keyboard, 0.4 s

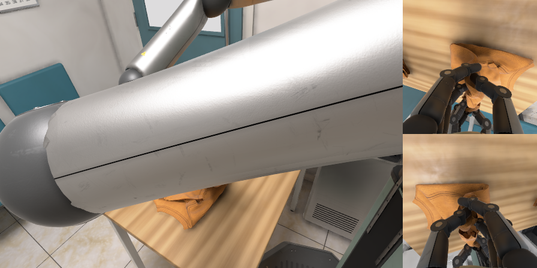R -114 518 536, 20 97 16, 54 -25 81, 5, tips 0 -5 143, 23 -12 141, 0 17 147, -23 0 146. L -21 518 482, -2 95 31, -54 25 -80, 4, tips 0 8 143, 23 11 141, 0 -13 148, -23 -2 146. Base. Camera 618, -5 61 79, 100 8 0

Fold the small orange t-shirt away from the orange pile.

R> a10 f24 s15 x5 L> a9 f24 s15 i1 x4
